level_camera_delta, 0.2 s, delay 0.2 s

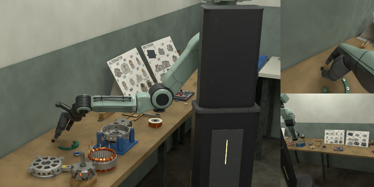R -391 832 1891, -50 87 -4, -12 -2 99, 14, tips 20 33 149, 20 80 150, 8 52 89, -13 49 80. Base. Camera 884, 0 32 95, 100 0 0

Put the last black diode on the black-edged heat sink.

R485515505500499500500i500500501m500500500r500500500 B500500500
